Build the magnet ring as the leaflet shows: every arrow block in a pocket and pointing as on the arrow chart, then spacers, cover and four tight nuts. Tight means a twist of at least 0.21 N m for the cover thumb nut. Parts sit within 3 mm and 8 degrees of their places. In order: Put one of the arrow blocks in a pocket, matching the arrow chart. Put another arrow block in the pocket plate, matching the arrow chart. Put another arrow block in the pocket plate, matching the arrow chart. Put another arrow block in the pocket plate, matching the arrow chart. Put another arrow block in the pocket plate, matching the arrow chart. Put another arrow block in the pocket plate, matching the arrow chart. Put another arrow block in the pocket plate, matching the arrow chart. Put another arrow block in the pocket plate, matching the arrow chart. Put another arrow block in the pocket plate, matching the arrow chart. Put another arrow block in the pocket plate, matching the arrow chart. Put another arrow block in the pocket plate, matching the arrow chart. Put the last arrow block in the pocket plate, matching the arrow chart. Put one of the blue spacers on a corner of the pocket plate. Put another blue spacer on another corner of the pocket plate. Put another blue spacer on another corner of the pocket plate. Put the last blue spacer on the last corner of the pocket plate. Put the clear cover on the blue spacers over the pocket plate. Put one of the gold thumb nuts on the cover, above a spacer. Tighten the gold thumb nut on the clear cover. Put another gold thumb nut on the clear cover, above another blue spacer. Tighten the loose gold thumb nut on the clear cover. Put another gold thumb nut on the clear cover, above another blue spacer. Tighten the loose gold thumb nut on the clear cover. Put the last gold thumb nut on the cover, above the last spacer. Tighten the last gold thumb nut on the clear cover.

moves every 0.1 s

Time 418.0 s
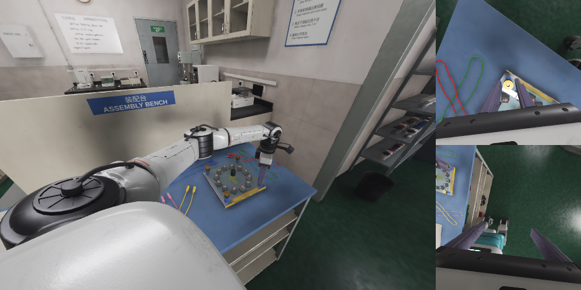C532 R577514234500600500559500419128e581482167 L552630379500600500475500403038e485556345 E554532

L500500500500444500500
L500500500500444500500
L500499500500444500500
L500500499500444500500
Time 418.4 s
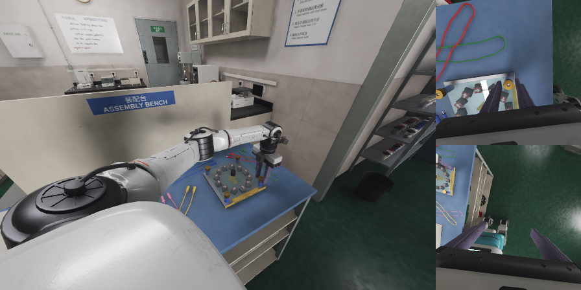C532 R577514234500600500559500419128e581482167 L552630379500600500557500418038e485558344 E554532

L500500499500444500500
L500500500500444500500
L501500500500444500500
L500500500500443500500
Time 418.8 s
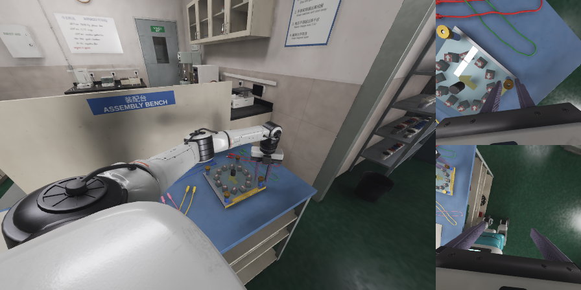C532 R577514234500600500559500419128e581482167 L552630378500600500599500490038e485559344 E554532

L500500500500443500500
L500500501500444500500
L500500500500444500500
L500500500500444500500
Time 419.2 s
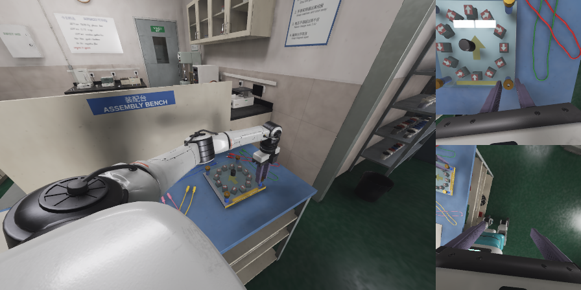C532 R577514234500600500559500419128e581482167 L552630378500600500572500569038e485561343 E554532

L500500500500444500500
L500500500500444500463
L500500500500459500500
L500500500500482500500
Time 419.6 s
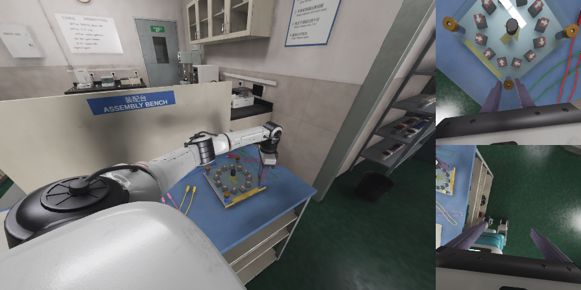C532 R577514234500600500559500419128e581482167 L552630379500600501504499600038e485562343 E554532

hold
hold
L500500499499500500500
hold
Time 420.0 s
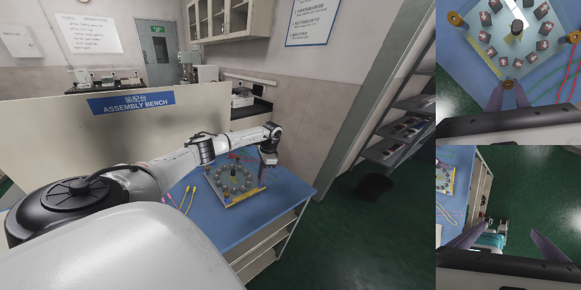C532 R577514234500600500559500419128e581482167 L552630379500600500500500600027e485562343 E554532

L500500499500515500500
L500500499500538500500
L500500499500551500500
L500500499500555500500
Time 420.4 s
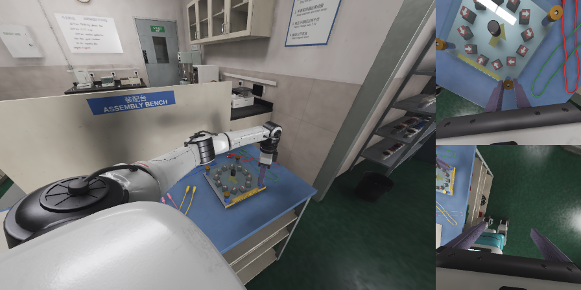C532 R577514234500600500559500419128e581482167 L552630379500600500546500589027e485561343 E554532

L500500499500556500500
L500500499500556500500
L500500499500556500500
L500500499500556500500
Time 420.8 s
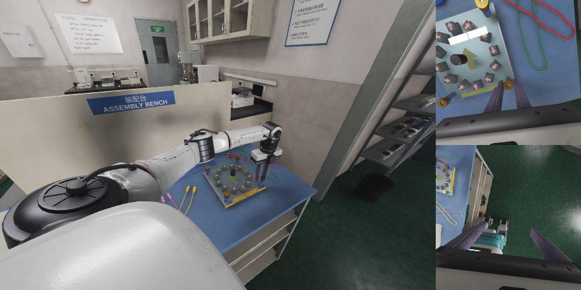C532 R577514234500600500559500419128e581482167 L552630379500600500597500525027e485560344 E554532

L500500499500556500500
L500500499500556500500
L500500499500556500500
L500500499500556500500
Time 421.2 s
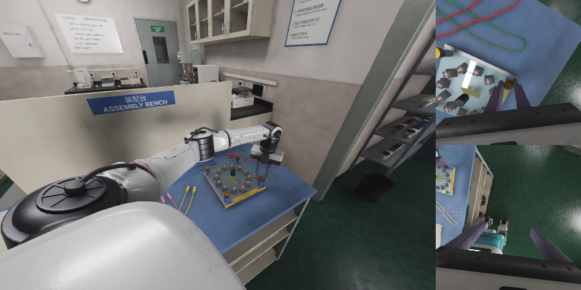C532 R577514234500600500559500419128e581482167 L552630379500600500589500454027e485558344 E554532

L500500499500556500500
L500500499500556500500
L500500499500556500500
L500500499500556500500
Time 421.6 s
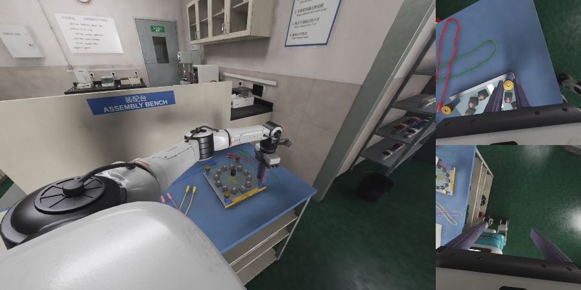C532 R577514234500600500559500419128e581482167 L552630379500600500524500403027e485557344 E554532

L500500499500556500500
L500500499500556500500
L500500499500556500500
L500500499500556500500
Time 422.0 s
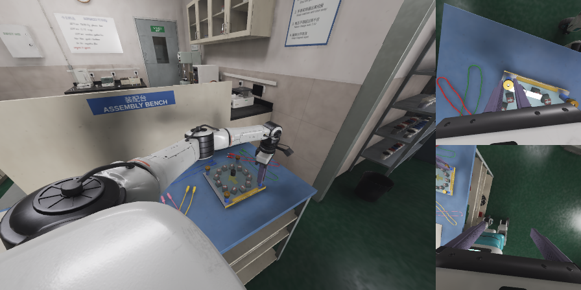C532 R577514234500600500559500419128e581482167 L552630379500600500435500424027e485556344 E554532

L500500499500556500500
L500500499500557500500
L499500500500556500500
L499500501500556500500
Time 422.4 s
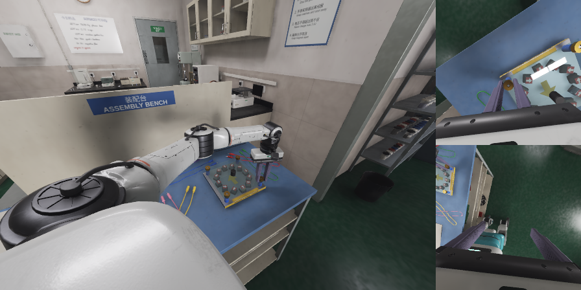C532 R577514234500600500559500419128e581482167 L552630378500600500400500498028e485556345 E554532

L500500500500557500500
L500500500500556500500
L500500500500545500500
L500500500500528500500
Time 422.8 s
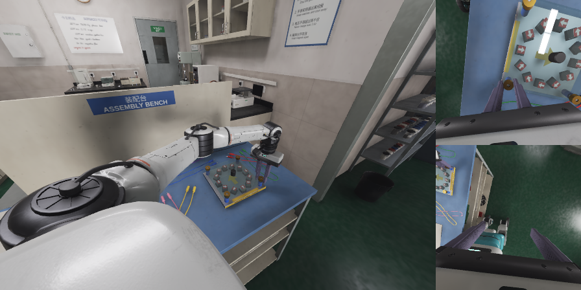C532 R577514234500600500559500419128e581482167 L552630378500600500428500569028e485555345 E554532

L500500500500514500500
hold
hold
L501500500500501500500
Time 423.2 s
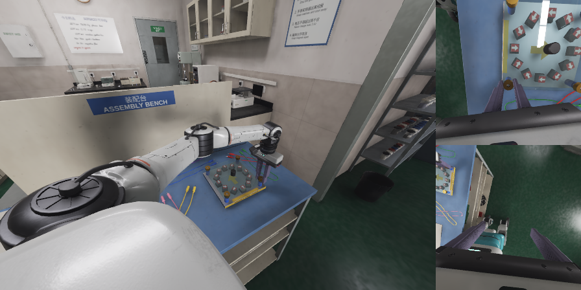C532 R577514234500600500559500419128e581482167 L552630378500600500437500577027e485555345 E554532

L501500500500506500500
L501500500500510500500
L500500500500508500500
hold
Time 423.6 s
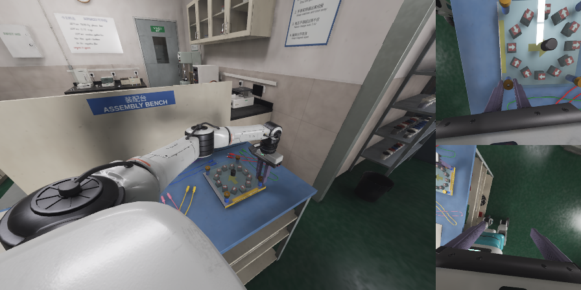C532 R577514234500600500559500419128e581482167 L552630379500600500443500582027e485555345 E554532

hold
L500500499500501500515
L500500499500501500511
hold
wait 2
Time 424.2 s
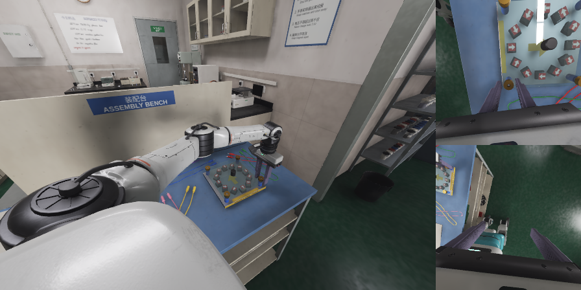C532 R577514234500600500559500419128e581482167 L552630378500600500444500583040e485555345 E554532

hold
L500499501
L500493501
L501485499500500500532
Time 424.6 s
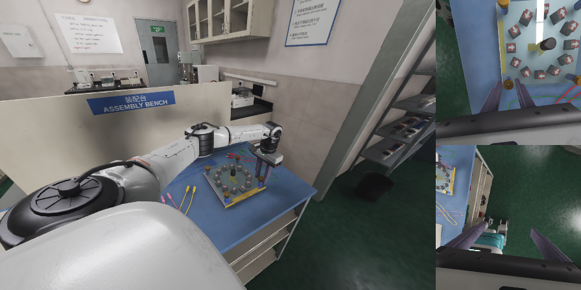C532 R577514234500600500559500419128e581482167 L552629378500600500444500583038e485554345 E554532

L503472494
L506462488
L512459478
L516461469
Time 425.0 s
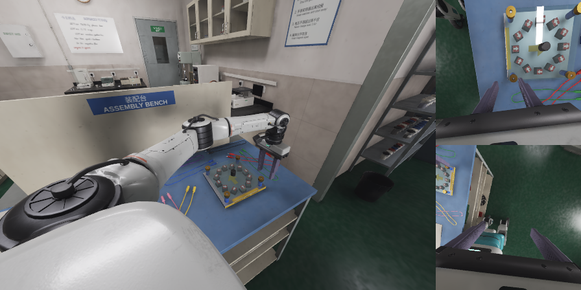C532 R577514234500600500559500419128e581482167 L555614373500600500444500583067e484548346 E554532

L515466469
L513472475
L509481483
L505489489
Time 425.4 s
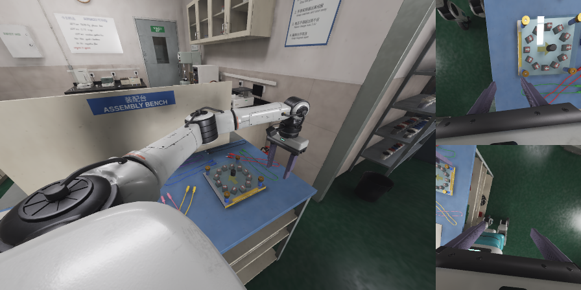C532 R577514234500600500559500419128e581482167 L560601362500600500444500583070e488543345 E554532

L502495495
hold
hold
hold
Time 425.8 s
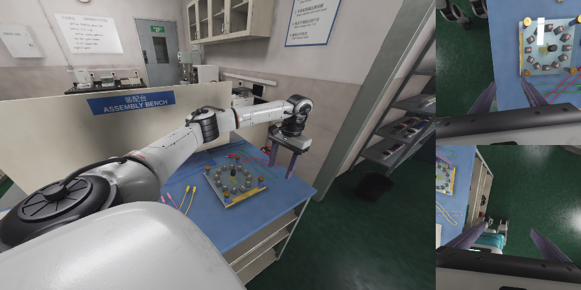C532 R577514234500600500559500419128e581482167 L561600361500600500444500583070e488543345 E554532

hold
hold
L500501500
hold
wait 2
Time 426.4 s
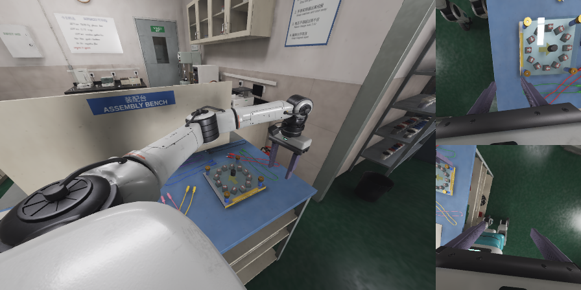C532 R577514234500600500559500419128e581482167 L561600361500600500444500583070e488543345 E554532

hold
hold
hold
hold
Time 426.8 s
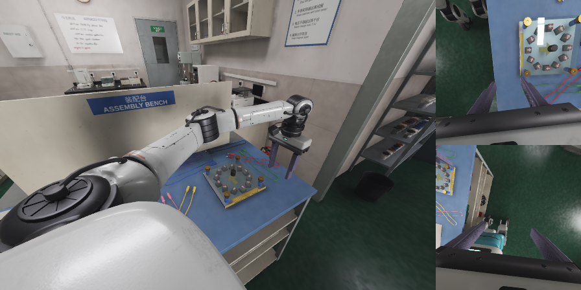C532 R577514234500600500559500419128e581482167 L561600361500600500444500583070e488543345 E554532

hold
hold
hold
hold
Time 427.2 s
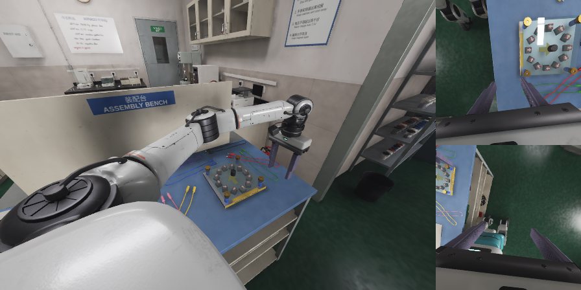C532 R577514234500600500559500419128e581482167 L561600361500600500444500583070e488543345 E554532

done
